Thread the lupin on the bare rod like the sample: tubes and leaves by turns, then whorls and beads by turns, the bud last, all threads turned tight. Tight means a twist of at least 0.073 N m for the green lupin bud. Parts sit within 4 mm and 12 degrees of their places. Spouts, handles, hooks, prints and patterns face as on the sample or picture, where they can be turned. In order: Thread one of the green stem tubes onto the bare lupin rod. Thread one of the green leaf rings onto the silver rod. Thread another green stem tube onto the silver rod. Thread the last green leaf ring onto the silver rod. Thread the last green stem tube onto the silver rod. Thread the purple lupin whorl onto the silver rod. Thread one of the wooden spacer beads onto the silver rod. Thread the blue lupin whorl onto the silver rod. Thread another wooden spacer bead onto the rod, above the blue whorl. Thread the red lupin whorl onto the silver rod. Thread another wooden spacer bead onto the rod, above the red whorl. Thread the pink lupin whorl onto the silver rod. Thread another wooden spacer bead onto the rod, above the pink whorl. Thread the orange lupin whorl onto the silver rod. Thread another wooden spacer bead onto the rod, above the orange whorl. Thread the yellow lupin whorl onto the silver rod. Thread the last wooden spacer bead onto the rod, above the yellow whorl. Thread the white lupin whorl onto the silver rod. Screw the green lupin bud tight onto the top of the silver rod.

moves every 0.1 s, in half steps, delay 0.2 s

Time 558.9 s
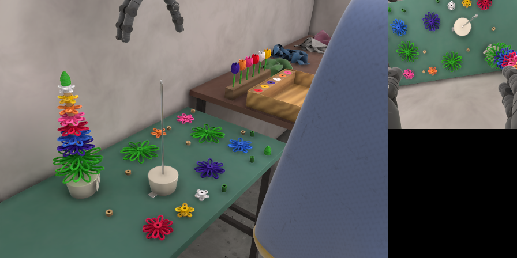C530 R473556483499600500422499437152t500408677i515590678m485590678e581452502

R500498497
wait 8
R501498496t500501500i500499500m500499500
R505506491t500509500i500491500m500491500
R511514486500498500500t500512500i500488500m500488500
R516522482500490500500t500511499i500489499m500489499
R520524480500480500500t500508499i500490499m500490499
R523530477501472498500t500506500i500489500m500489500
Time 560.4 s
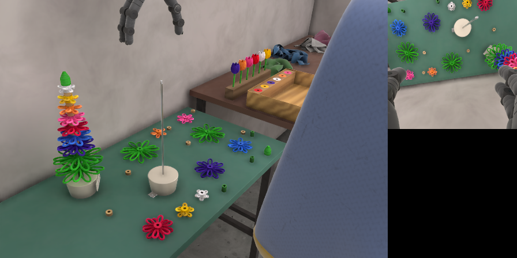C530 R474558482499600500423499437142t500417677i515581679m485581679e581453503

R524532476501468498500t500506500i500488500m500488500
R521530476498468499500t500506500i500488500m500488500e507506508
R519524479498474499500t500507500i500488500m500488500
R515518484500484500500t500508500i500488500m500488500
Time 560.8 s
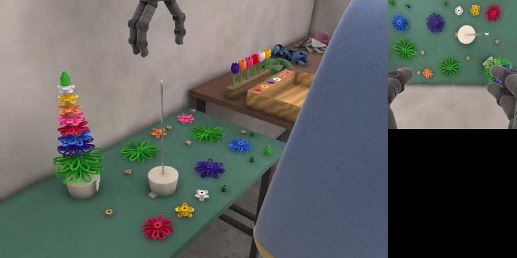C530 R479565478500600501436500423119t500426677i515568678m485568678e583454505

R509512489500492500500t500509500i500488500m500488500
R505506494t500509500i500488497m500488497
Rt500509500i500488492m500488492
R501498496500500500500t500509500i500487486m500487486
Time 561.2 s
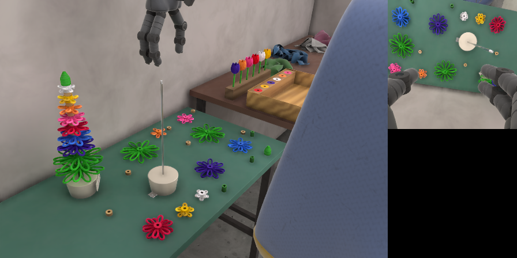C530 R482569475500600500448500415095t500435677i515553678m485553678e584455506

Rt500510500i500488486m500488486
Rt500510497i500489490m500489490
Rt500512490i500490495m500490495
R498496496t500512485i500491498m500491498
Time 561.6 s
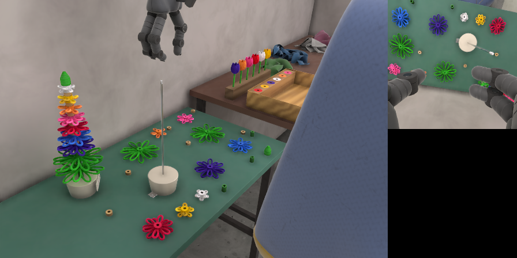C530 R482570475500600500448500415066t500447677i515536665m485536665e584455507

Rt500512486i500495500m500495500
R499496494t500510491i500495500m500495500
Rt500508496
Rt500506499
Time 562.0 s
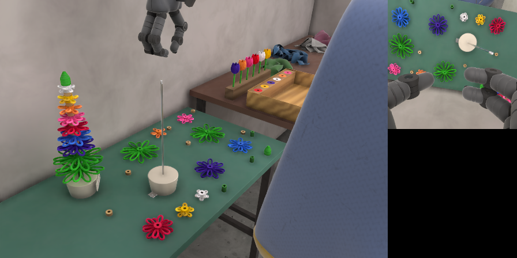C530 R482570475500600500448500415039t500463662i515525660m485525660e584455506

Rt500505500
Rt500506500
R498498493t500504499i500498499m500498499
R495500484t500501500i500499500m500499500
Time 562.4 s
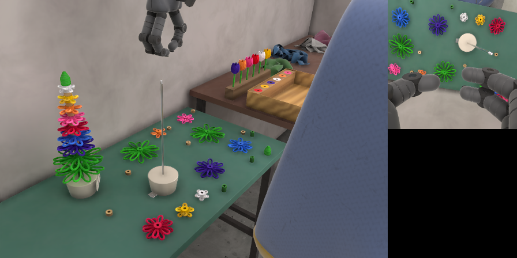C530 R482569474500600500448500415028t500472658i515522660m485522660e584455506

R493502467t500503499i500497499m500497499
R490506447t500501501i500501501m500501501
R487508435e469502488
R486508433e467500487
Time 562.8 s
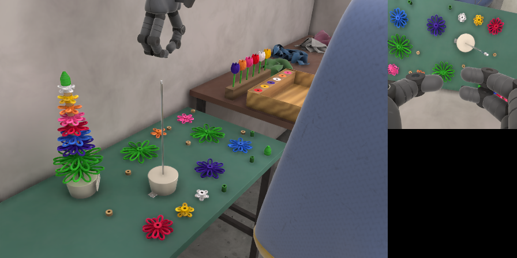C530 R482570471500600500448500415022t500476658i515521659m485521659e582455506

R488506443i500501500m500501500e472504491
R492504461e482506497
R496502479e492504501
hold
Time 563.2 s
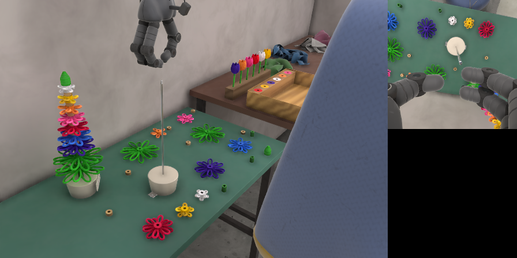C530 R479572458500600501448501415023t500476659i515522660m485522660e575455502

hold
hold
R512500494
R525502491500496500500
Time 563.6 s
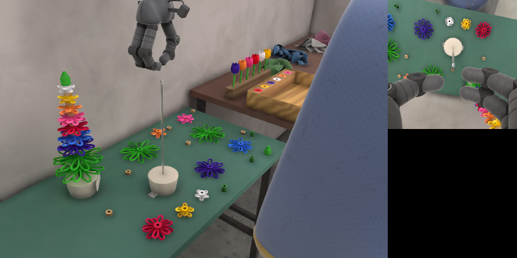C530 R479573456500600500448500415023t500476659i515522660m485522660e574455502

R544508489500488500500
R561516489500478500500
R573528488500470500500
R577540486500466500500e543510526
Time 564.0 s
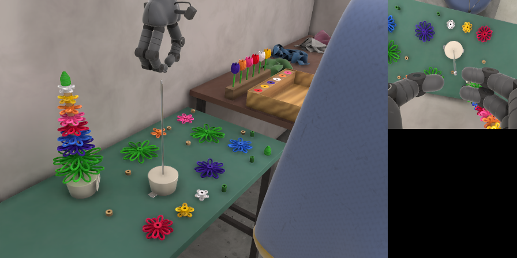C530 R484574455500600500451500413023t500476659i515522660m485522660e577455504

R574550486498464499500e536514525
R569556490498462499500
R562564492500462500500
R556570493500464500500
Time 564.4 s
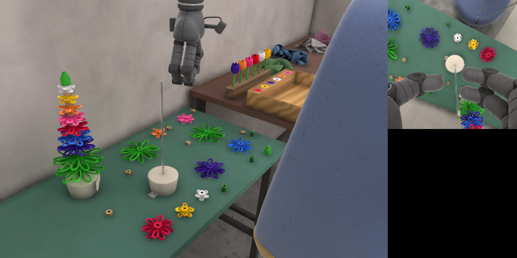C530 R500583453499600500475500403023t500476659i515522660m485522660e586457509

R548576494500464497500e492540530
R538580496500464497500e482542527
R529584495500464500500e475550529
R526586495500464500500e472556529
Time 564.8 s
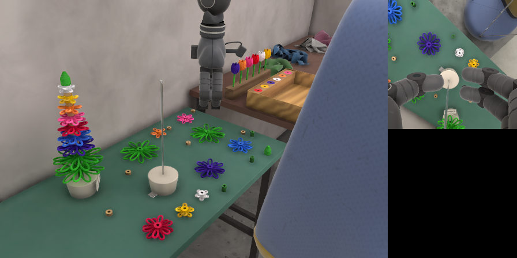C530 R513598452500600500503500400023t500476659i515522660m485522660e587464515

R525586494500462500500e468560528
R521586496500462500500e466564527
R519586495500464500500e465566526
R519588495502464501500e465570526
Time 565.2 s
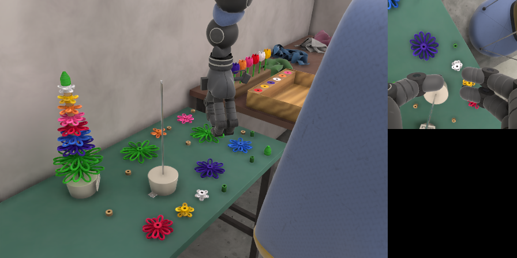C530 R519618452500600500531500405023t500476659i515522660m485522660e579475521

R516588495500464503500e466574524
R516586495500464500500e469576524
R515578497500468500500e472572516
R511568496502472501500
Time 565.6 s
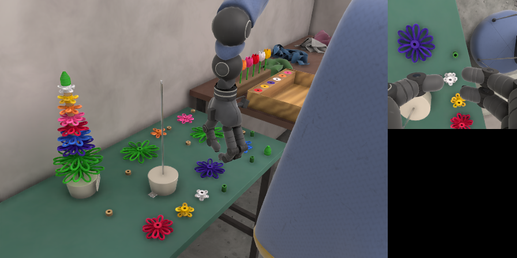C530 R523638451500600500556500417023t500476659i515522660m485522660e570490525

R508548496502482501500
R505528496500490500500
R502510497
R500502497
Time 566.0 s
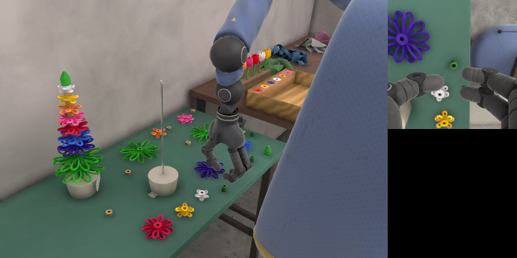C530 R525653451500600500572500430023t500476659i515522660m485522660e564504528

hold
hold
R498514499
R498530499
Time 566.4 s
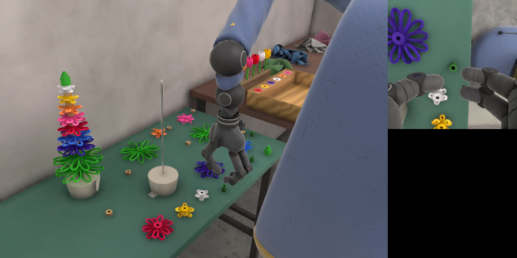C530 R525655451500600500573500432023t500476659i515522660m485522660e564505528

R498540499e490538507
R500540497e490536507
R500532497
R501522498
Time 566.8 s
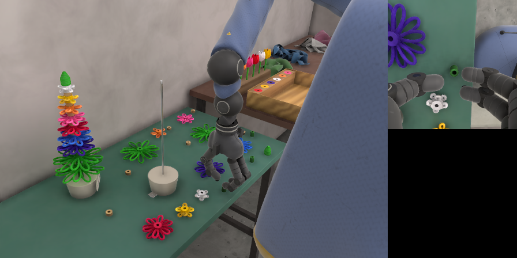C530 R525662451501600500573499432023t500476659i515522660m485522660e562511529

R501510498
hold
R500498497
hold
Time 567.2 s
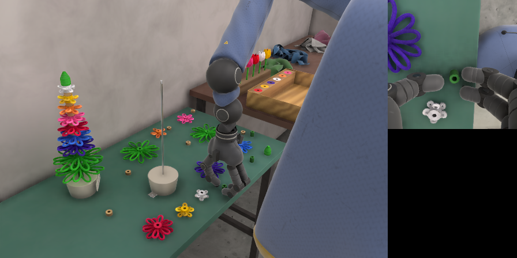C530 R525666451500600500573500432023t500476659i515522660m485522660e560516530

hold
R500504497
R500510497
R500510497e508522509
R498508499e515528514
Re511522509
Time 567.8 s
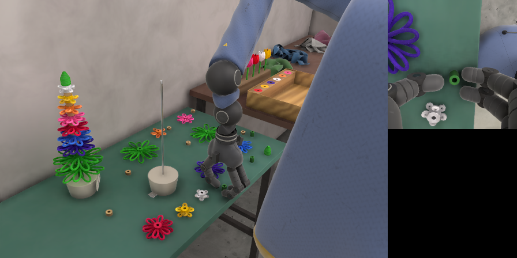C530 R525668451500600500573500432023t500476659i515522660m485522660e560517530

hold
hold
hold
R501500498
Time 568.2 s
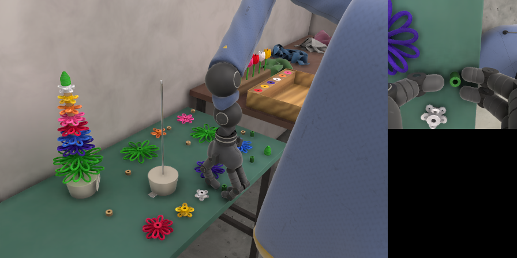C530 R525669451500600500573500432023t500476659i515522660m485522660e561521531

R501502498
hold
hold
R501492496t500504500i500496500m500496500
R503486492t500505500i500495500m500495500
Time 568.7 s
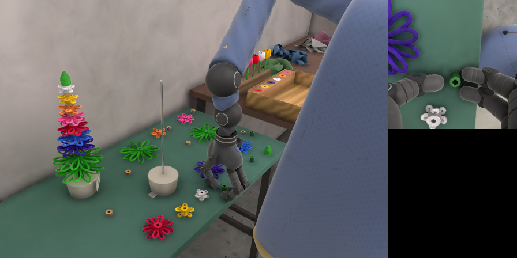C530 R525669451500600500573500432023t500477658i515522660m485522660e561521531

R502488494t500505500i500495500m500495500
Rt500503500i500495500m500495500
Rt500503500i500495500m500495500
Rt500503500i500495500m500495500
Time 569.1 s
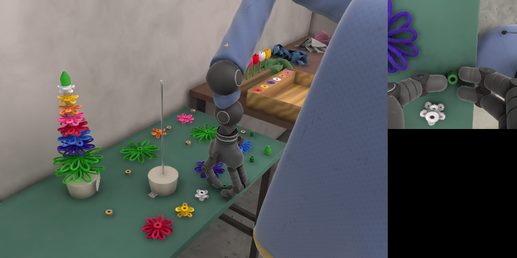C530 R525667451500600500573500432013t500482659i515517660m485517660e561520531

Rt500504500i500495500m500495500
Rt500498500i500500499m500495500
Ri500501499m500495500
Rt500501499i500498499m500500499
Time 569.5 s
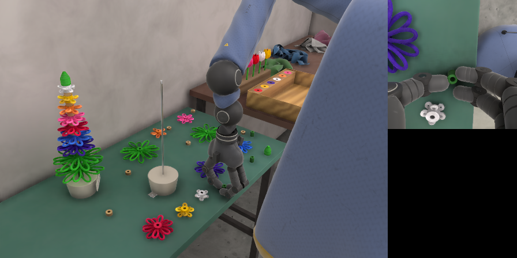C530 R525667451500600500573500432006t500484659i515513661m485511660e561520531

Rt500505498i500496499m500500499
Rt500507497i500494498m500499498
hold
Ri500493497m500498499
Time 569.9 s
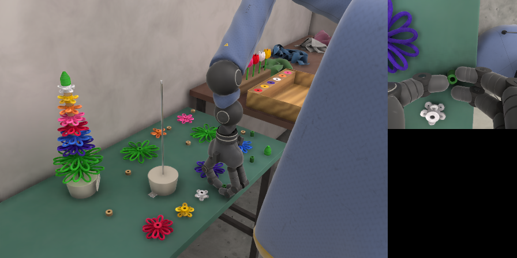C530 R525667451500600500573500432005t500484658i515513660m485509659e561520531

Ri500494497
Rt500503499i500495498m500501501
Rt500502499i500496498
hold
R500496497
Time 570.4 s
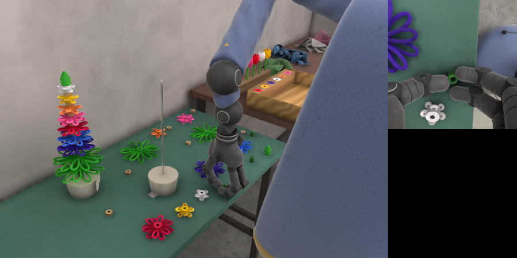C530 R525667451500600500573500432004t500484659i515514660m485508658e561520531

R500484497
R500470497
R498444499500502500500
R496422499500506500500e528430494
R488402499500518500500i500495498e531412486
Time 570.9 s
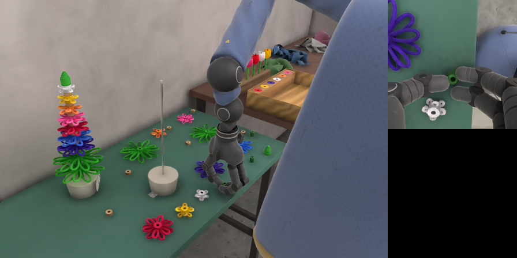C530 R525664451500600500573500432004t500484659i515514660m485509659e562517531

R483394499500532500500t500503499e539410485
R477390500500538500500t500503498i500494497m500499499
R473392502501538498500t500504498
R466394502501538498500e537422478
